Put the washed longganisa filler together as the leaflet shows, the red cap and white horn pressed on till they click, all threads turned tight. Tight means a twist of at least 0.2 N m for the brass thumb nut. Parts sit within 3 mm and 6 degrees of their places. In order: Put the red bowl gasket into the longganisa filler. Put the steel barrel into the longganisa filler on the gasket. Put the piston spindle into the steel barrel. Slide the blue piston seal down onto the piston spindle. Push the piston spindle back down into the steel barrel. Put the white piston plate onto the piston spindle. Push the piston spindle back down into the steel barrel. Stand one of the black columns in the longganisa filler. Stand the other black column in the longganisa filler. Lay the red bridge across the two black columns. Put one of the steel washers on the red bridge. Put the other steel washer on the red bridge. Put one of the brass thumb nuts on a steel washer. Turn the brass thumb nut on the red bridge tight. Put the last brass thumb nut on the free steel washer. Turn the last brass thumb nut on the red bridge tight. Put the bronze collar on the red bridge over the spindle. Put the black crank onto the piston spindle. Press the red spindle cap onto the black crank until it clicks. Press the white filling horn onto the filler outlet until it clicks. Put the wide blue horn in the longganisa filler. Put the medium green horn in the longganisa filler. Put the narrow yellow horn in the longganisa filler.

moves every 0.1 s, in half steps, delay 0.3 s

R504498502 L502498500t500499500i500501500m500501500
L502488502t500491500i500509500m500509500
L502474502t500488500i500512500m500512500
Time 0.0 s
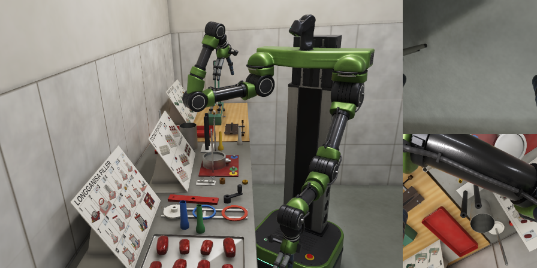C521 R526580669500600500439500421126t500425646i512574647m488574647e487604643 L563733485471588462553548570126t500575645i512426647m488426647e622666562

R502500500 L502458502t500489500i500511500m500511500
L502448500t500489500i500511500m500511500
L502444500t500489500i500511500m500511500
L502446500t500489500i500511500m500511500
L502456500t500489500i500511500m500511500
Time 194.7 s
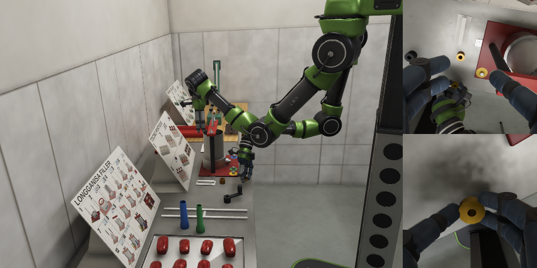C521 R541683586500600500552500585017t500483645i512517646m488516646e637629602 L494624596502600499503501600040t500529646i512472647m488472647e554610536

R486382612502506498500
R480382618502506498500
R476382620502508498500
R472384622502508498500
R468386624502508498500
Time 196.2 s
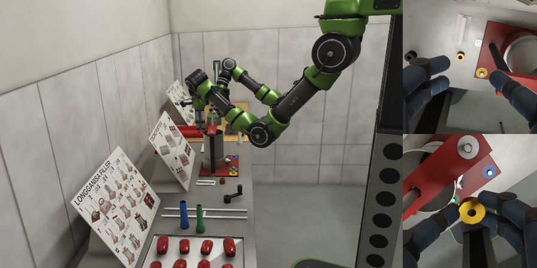C521 R519624649502600501564498577017t500483645i512517646m488516646e599610626 L494624596502600499503501600040t500529646i512472647m488472647e554610536

R486520510502502502500
hold
hold
hold
L502498498
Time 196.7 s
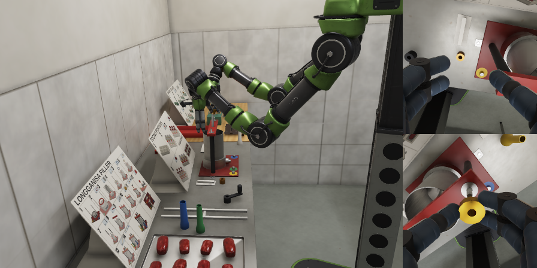C521 R510623657502600502566497575017t500483645i512517646m488516646e591601632 L494624596502600499503501600040t500529646i512472647m488472647e554610536

hold
R502500498
R502508498
R502516498
R502524498
R502528498
R500526498
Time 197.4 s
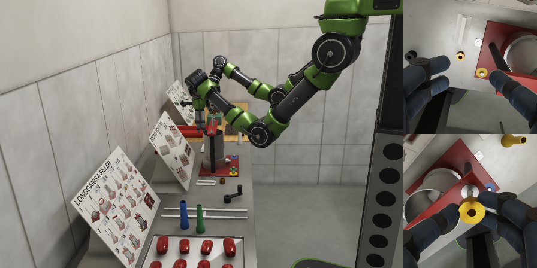C521 R510624657502600502566497575017t500483645i512517646m488516646e591602632 L494624596502600499503501600040t500529646i512472647m488472647e554610536

R502524498
R502524498
R502524498
R502516498
R502508498
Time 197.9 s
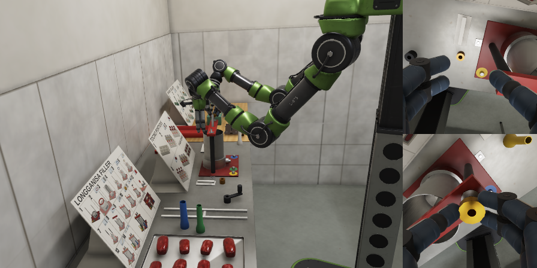C521 R510630656502600502566497575017t500483645i512517646m488516646e593604631 L494624596502600499503501600040t500529646i512472647m488472647e554610536

hold
hold
R502498500498536502500
R502498500496572504500
R502498500496602504500
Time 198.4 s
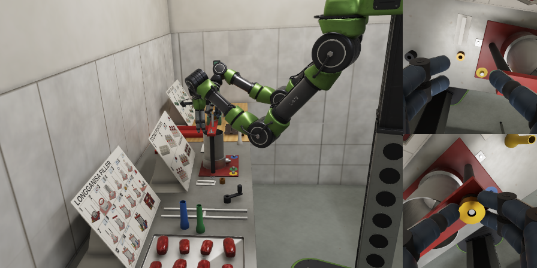C521 R510632656502600502566497575017t500483645i512516646m488516646e593604631 L494624596502600499503501600040t500529646i512472647m488472647e554610536

R502498500498612504500
R502498500500616502500
R502498498500610502500t500506498i500495498m500494498
R500498498500582502500t500502500i500498500m500498500
Rt500499500i500501500m500501500
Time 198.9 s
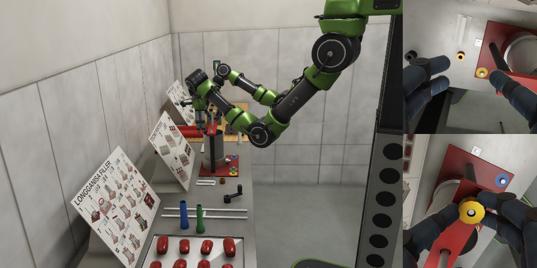C521 R510632657501600500595499532017t500482645i512516646m488516646e597609628 L494624596502600499503501600040t500529646i512472647m488472647e554610536

Rt500498500i500502500m500502500
R502498498t500497500i500503500m500503500
Rt500496500i500504500m500504500
Rt500488500i500514500m500514500
Rt500480500i500522499m500520499
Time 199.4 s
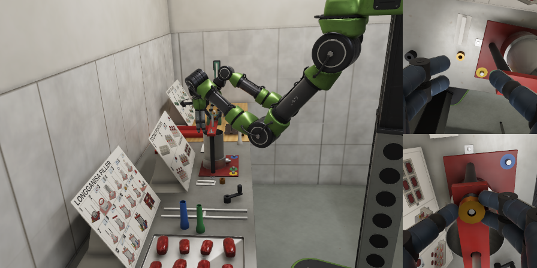C521 R510632657500600499599500489021t500480645i512518647m488518647e600612624 L494624596502600499503501600040t500529646i512472647m488472647e554610536

R502498498t500480500i500522500m500521500
Ri500514500
hold
hold
hold
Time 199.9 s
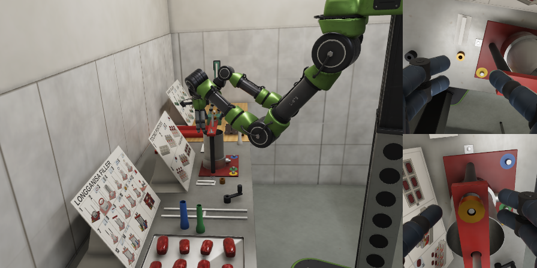C521 R510632657500600499599500489062t500460645i512539647m488538647e600612624 L494624596502600499503501600040t500529646i512472647m488472647e554610536

hold
R502498498502496500500
R502496498502470500500
R502496498500438500500
R502496500500412500500
R502498500500402500500
R502498498500398502500
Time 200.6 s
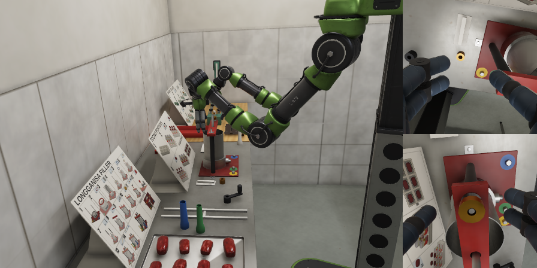C521 R510632656500600500600500492069t500456645i512543647m488543647e600612624 L494624596502600499503501600040t500529646i512472647m488472647e554610536

R502498498498396502500
R502498498498396500500
R502496498498400500500
R502496498498428500500
hold
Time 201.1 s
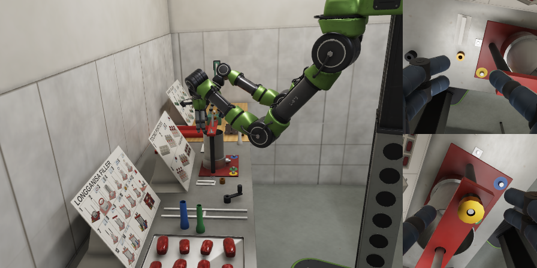C521 R510632657500600501585499553069t500456645i512543647m488543647e597608629 L494624596502600499503501600040t500529646i512472647m488472647e554610536

R504498500
R504498502500494500500
R506500504
R506500506
R508500508
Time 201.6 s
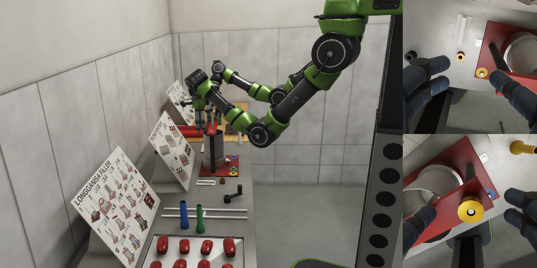C521 R510632657500600500553500585069t500456645i512543647m488543647e592603633 L494624596502600499503501600040t500529646i512472647m488472647e554610536

R508500510
R510500510
R510502512
R512502514
R512502518
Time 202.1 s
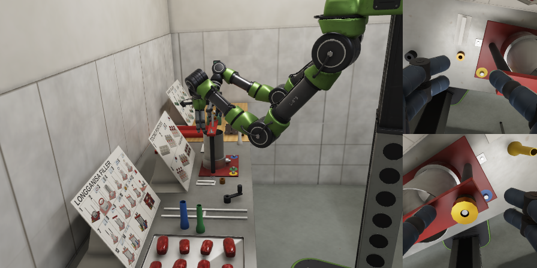C521 R511632658500600500552500585069t500456645i512543647m488543647e592602633 L494624596502600499503501600040t500529646i512472647m488472647e554610536

R502502528
R491500538
R493498546
R505498548
R527498544
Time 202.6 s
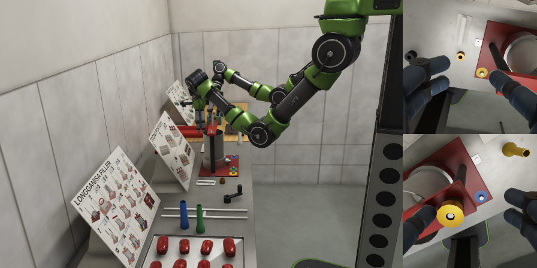C521 R512633662500600500552500585069t500456645i512543647m488543647e592601636 L494624596502600499503501600040t500529646i512472647m488472647e554610536

R544500533
R554500511t500503500
R556500489t500504501
R547500461
R527498444
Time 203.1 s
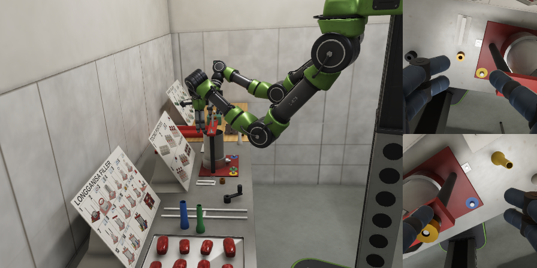C521 R513633670500600500552500585072t500453645i512543647m488543647e593600639 L493624596502600499503501600040t500529646i512472647m488472647e554610536

R499500440
R477500448t500497500
R459502465t500494499
R450500485t500493499
R448498509t500492499
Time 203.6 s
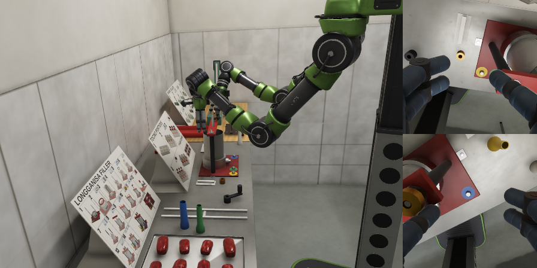C521 R521632666500600500552500585065t500461646i512543647m488543647e598606636 L494624596502600499503501600040t500529646i512472647m488472647e554610536

R456498531
R477498544
R501498548t500502500
R527496540
R544496529t500503501
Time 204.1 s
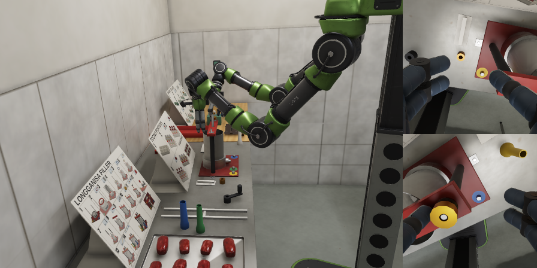C521 R512633663501600500551500586073t500453645i512543647m488543647e593601636 L493624596502600499503501600040t500529646i512472647m488472647e554610536

R554498509
R554500487t500504501
R547500461t500503500
R527500444 L504496496500500500500
R501500440500498500500t500497500
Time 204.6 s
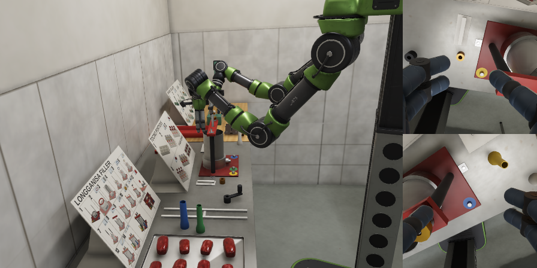C521 R515633672500600500553500585071t500455646i512543647m488543647e594601640 L493624596502600499503501600040t500529646i512472647m488472647e554610536

R477500446
R459502463t500494500
R448500483t500493500
R448498501t500492500
R456498511
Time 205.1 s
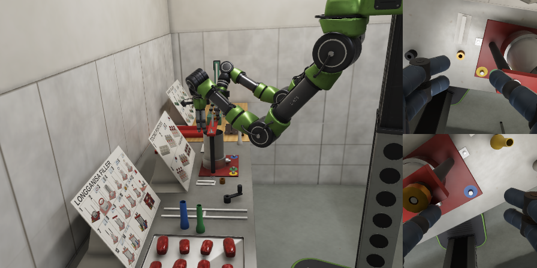C521 R520633664500600500552500585064t500461646i512543647m488543647e598606635 L494624596502600498503502600040t500529646i512472647m488472647e554610536

R474498510
Rt500502500
hold
R502496498t500503500
hold
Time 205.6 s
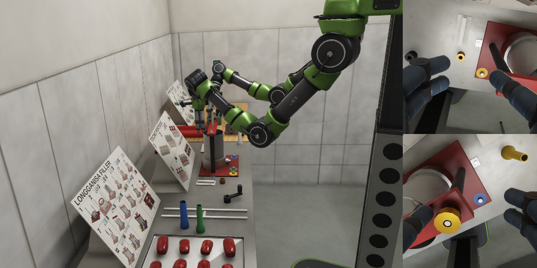C521 R511633663500600500552500585073t500453646i512543647m488543647e592601636 L493624596502600498503502600040t500529646i512472647m488472647e554610536

hold
hold
hold
R500498498
hold
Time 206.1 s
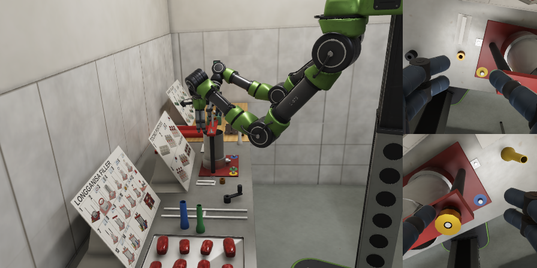C521 R511633663500600500552500585070t500456646i512543647m488543647e592601636 L494624596502600498503502600040t500529646i512472647m488472647e554610536

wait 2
R502498508
R502498518
R508498532
R515498540
R531500538
